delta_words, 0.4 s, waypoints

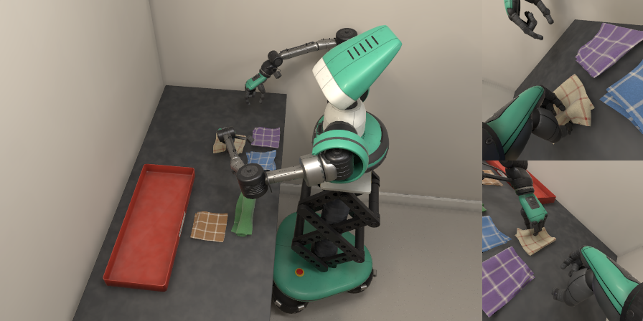R 60 1254 1524, 5 99 -14, -97 2 -23, 25, tips 15 19 124, 16 75 125, 6 44 75, -10 40 66, -21 39 59. L -61 1359 1333, -13 99 6, -12 4 -99, 16, tips 15 -25 124, 15 -69 126, 6 -44 73, -10 -40 66, -21 -38 59. Base. Camera 2229, 0 74 68, 100 0 0

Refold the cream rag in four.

R right 0 open 1t500500500i500500500m500500500r500500500l500500500 L near 3 tipnear 1 open 4t500504500i500497500m500500501r500500500l500500500 B500500500
